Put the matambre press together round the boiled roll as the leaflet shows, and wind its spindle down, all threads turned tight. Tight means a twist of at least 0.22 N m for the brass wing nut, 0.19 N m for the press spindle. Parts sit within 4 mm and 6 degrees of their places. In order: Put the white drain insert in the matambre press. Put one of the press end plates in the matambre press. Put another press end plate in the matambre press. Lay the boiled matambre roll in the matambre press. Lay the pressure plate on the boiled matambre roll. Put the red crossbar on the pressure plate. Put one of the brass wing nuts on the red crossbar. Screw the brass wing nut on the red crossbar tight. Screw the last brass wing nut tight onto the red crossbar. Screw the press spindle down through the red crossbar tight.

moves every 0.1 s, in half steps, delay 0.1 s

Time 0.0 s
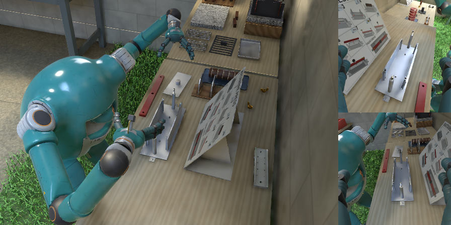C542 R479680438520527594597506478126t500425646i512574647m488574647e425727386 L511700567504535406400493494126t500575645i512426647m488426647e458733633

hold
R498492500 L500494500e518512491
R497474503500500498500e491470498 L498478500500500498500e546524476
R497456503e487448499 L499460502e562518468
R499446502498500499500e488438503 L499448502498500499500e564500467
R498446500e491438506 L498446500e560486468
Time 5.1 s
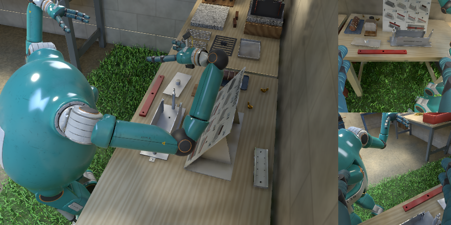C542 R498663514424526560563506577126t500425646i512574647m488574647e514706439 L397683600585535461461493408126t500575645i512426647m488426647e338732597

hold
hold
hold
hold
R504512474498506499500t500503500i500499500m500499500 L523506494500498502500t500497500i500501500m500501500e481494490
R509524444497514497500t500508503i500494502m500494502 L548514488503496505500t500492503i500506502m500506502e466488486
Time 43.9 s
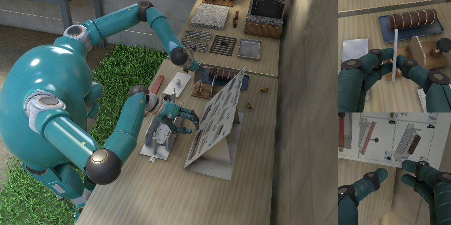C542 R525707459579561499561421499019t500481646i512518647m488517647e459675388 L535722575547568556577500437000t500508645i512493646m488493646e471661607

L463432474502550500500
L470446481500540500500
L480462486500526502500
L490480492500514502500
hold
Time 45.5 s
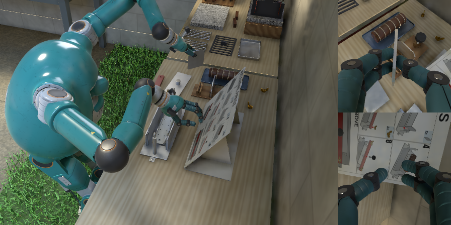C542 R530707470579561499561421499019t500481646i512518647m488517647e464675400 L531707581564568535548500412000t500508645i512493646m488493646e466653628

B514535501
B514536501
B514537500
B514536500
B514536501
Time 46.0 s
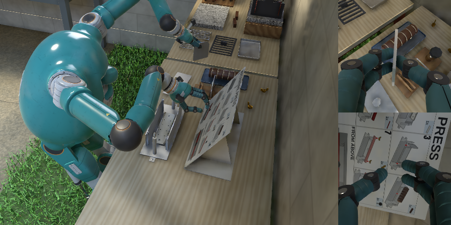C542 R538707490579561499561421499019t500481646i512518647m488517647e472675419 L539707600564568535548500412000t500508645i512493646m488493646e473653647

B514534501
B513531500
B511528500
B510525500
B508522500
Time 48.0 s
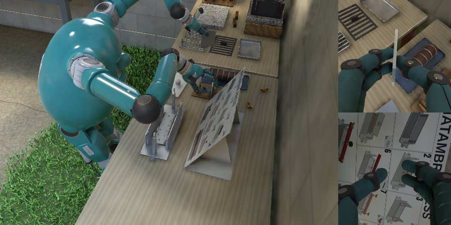C542 R549710522574567505567426494019t500481646i512518647m488517647e485676448 L550707627564568536549500413000t500508645i512493646m488493646e484653674

R515548585543494539500
R514548587543496539500
R514550587543496539500e528546538
R516552589545494538500
R517550584543496539500
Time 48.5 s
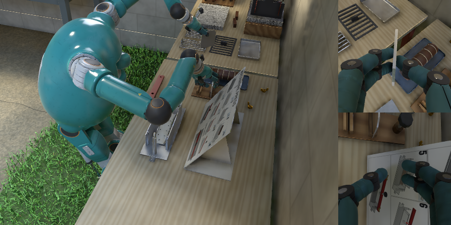C542 R553725549543581540590466474020t500481646i512518647m488517647e496691460 L550707627564568536549500413000t500508645i512493646m488493646e484653674

R516548579540496537500
R511538561532496527500
R507528544523498519500
R504512524513500509500
hold
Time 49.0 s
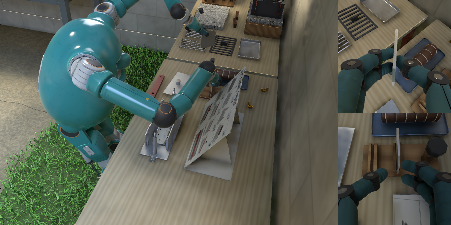C542 R556735566520574564596498472020t500481646i512518647m488517647e499702470 L550707627564568536549500413000t500508645i512493646m488493646e484653674

R500502500
hold
hold
Lt500480489m500514493
R507498502
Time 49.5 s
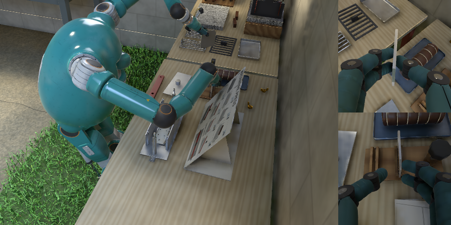C542 R556736567519573565596500471020t500481646i512518647m488517647e499703470 L550707627564568536549500413000t500508645i512493646m488493646e484653674

R519498512
R523506519
R516518521500502500500
R508524523
R506524523
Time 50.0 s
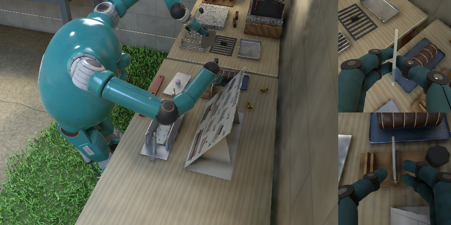C542 R560738571520573565596500471020t500481646i512518647m488517647e501704475 L550707627564568536549500413000t500508645i512493646m488492646e484653674

R508524523
R508524523
R504520517
hold
hold
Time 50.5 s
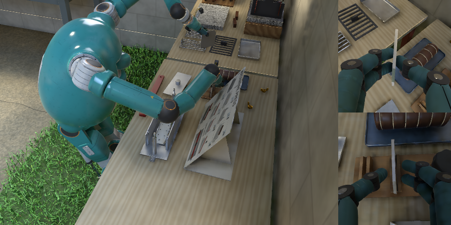C542 R561744576520573565596500471020t500481646i512518647m488517647e502707481 L550707627564568536549500413000t500508645i512493646m488492646e484653674

hold
hold
Rt500504500i500496500m500495500
Rt500505500i500495500
Rt500505500i500495500m500494500
Rt500505500i500495500m500494500
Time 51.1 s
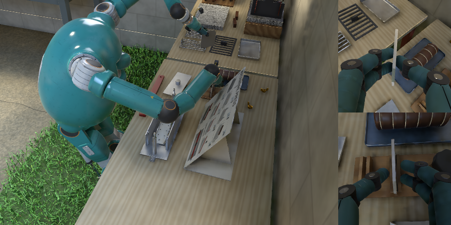C542 R561744576520573565596500471014t500484646i512516647m488514647e502708481 L550707627564568536549500413000t500508645i512493646m488492646e484653674

Rt500505500i500495500m500494500
Rt500505500i500495500m500494500
Rt500505500i500495500m500495500
Rt500500499i500495500m500499499
Rt500505498i500497499m500495498
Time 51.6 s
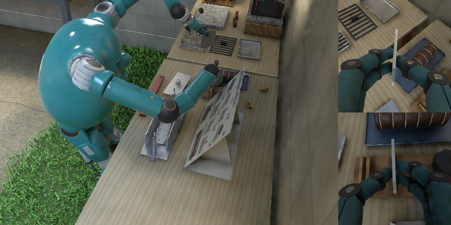C542 R561744576520573565596500471001t500490646i512509647m488508648e502708481 L550707627564568536549500413000t500508645i512493646m488492646e484653674

Rt500513494i500492496m500489495
Rt500521489i500487493m500484492
Rt500521488i500485492m500483491
Rm500482491
Rt500520489
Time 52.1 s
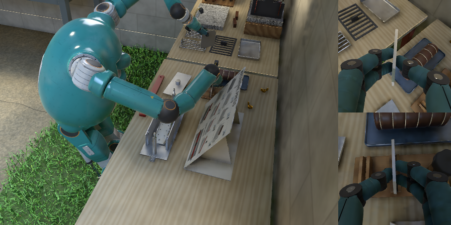C542 R561744576520573565596500471000t500492645i512507646m488507647e502708481 L550707627564568536549500413000t500508645i512493646m488492646e484653674

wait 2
R500478500
R500454498e505472495
R498440492500506500500e505462486
R496436484500514500500e500462477
R495426472500522500500e498458466
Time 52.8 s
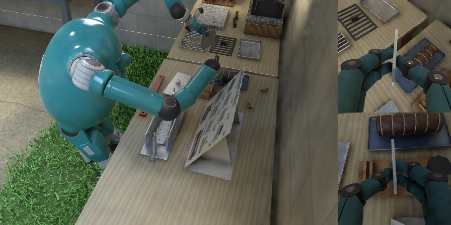C542 R561735575522573564595500467000t500492645i512507646m488507647e503701478 L550707627564568536549500413000t500508645i512493646m488492646e484653674

R493412465500530502500e494448460
R492410461500534502500
R493414463500532500500
R495436470500524500500
R497452480500518500500
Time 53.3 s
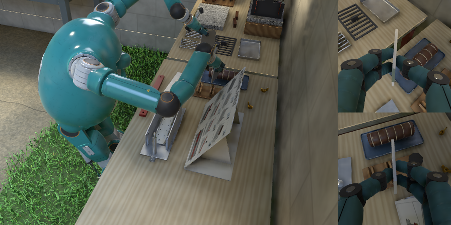C542 R560714566538573557583500444000t500492645i512507646m488507647e501689470 L550707627564568536549500413000t500508645i512493646m488492646e484653674

R500474490
hold
R500500500500500502500 Li500516492m500514494
R500500500
hold
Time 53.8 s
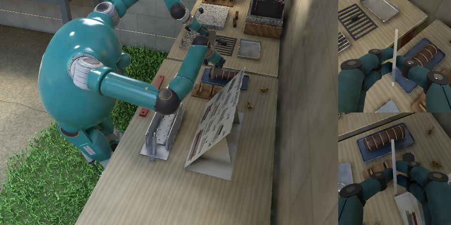C542 R559707563543573553578500438000t500492645i512507646m488507647e501686469 L550707627564568536549500413000t500508645i512493646m488492646e484653674

B498501494
B496504484
B492507473
B489509462
B487512452
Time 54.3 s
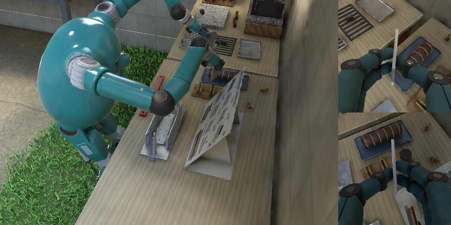C542 R558707558545573552575501434000t500492645i512507646m488507647e495686467 L551707623565568533545500410000t500508645i512493646m488492646e487653673

B485514443
B483516436
B481518430
B480519426
B480519423
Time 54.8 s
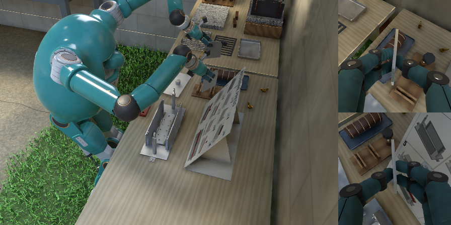C542 R545707535555573541559500419000t500492645i512507646m488507647e463686460 L552707599571568518524500403000t500508645i512493646m488492646e501653662

B480520422
B479520423
B480519425
B481518428
B483516434
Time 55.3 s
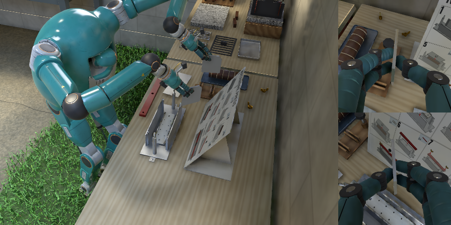C542 R518707508565573521530500405000t500492645i512507646m488507647e413686463 L545707567573568494492500400000t500508645i512493646m488492646e518653641

B484514442
B487512451
B489510460
B492508469
B495505480
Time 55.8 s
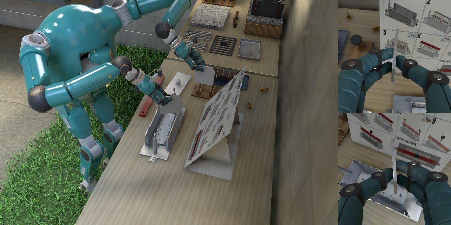C542 R499707497568573509513500401000t500492645i512507646m488507647e391686470 L537707550571568481474500403000t500508645i512493646m488492646e522653629

hold
hold
hold
hold
hold
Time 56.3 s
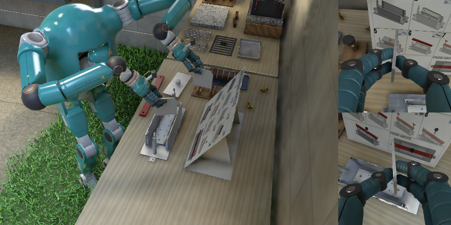C542 R496707495568573506509500400000t500492645i512507646m488507647e387686472 L535707546570568479470500404000t500508645i512493646m488492646e524653627

R490518494500512500500i500484492m500483492 L477500498m500515493
R478540485500526500500 L451500494
R468556479500536500500 L427500487
R466558478500540500500 L412502487
R473550482500534500500 L408514488500498500500
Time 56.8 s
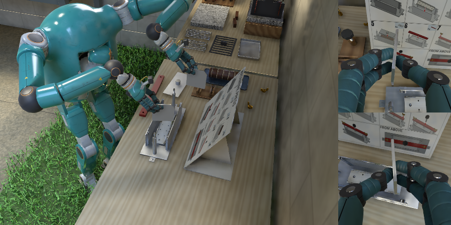C542 R492715492568573495492500400000t500492645i512507646m488507647e383689471 L526707545570568478470500404000t500508645i512493646m488492646e523652621

R480536486500524500500 L413530489e480498420
R490520492500514500500 L429550489e477498425
L451564492e478504436
L470560495e486512454
L481546497498500500500
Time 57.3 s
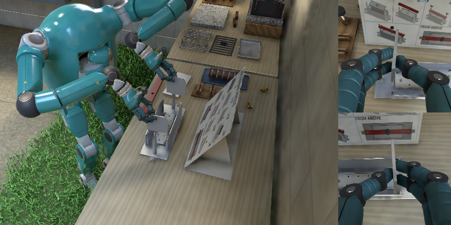C542 R487723488566573481472500404000t500492645i512507646m488507647e381693471 L505719543571568479471501404000t500508645i512493646m488492646e517653599

L489526499
hold
hold
hold
R503502497500502508500 L503506503504496507500
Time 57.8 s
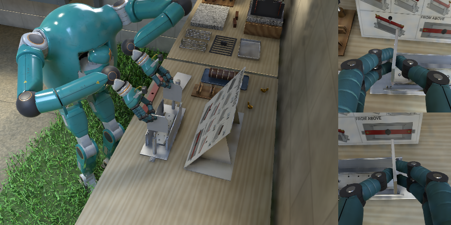C542 R487723488566573481472500404000t500492645i512507646m488507647e381693471 L503724542570568479471500404000t500508645i512493646m488492646e516655597

R506502492500506515500 L506514507507492513500
R508502492500508516500 L506514509507492513500
R506504492500506515500 L503514505507494511500
R503508495 L500514502
R500512498 L500514502502498501500
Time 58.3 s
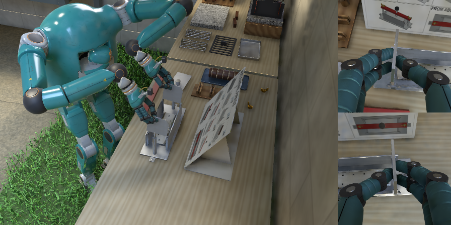C542 R489724487556580478468496405000t500492645i512507646m488507647e387691473 L504728544565575487477503403000t500508645i512493646m488492646e518657598

R502512500 L502512500
R504510501499500496500 L504510499499500496500
R500510500498500492500e491504498 L500510500498500492500
R494512501498500490500 L492510502496500491500
R490512502497500488500 L488512503495500489500e487502474
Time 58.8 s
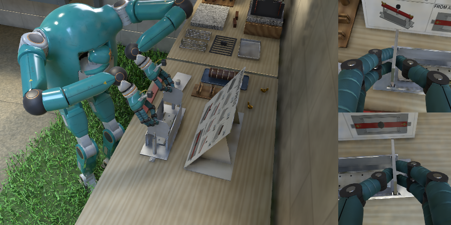C542 R489727486559578477468496405000t500492645i512507646m488507647e386692473 L504730544567573487478503403000t500508645i512493646m488492646e518658596

R490512502498500490500 L490512502497500488500e485496473
R495506503499500494500 L494506501498500492500e489496482
hold
hold
R500498500
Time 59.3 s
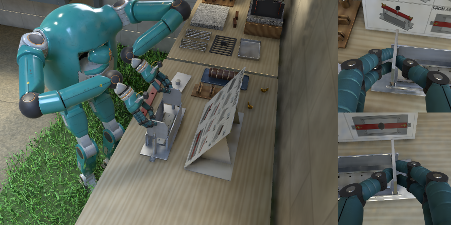C542 R488729487563574476468497405000t500492645i512507646m488507647e383695472 L502732545572568485478502403000t500508645i512493646m488492646e515658592

hold
hold
R498518500 L500520500
R498540500 L500540500
R498552500 L498552499
R498548500 L498550499
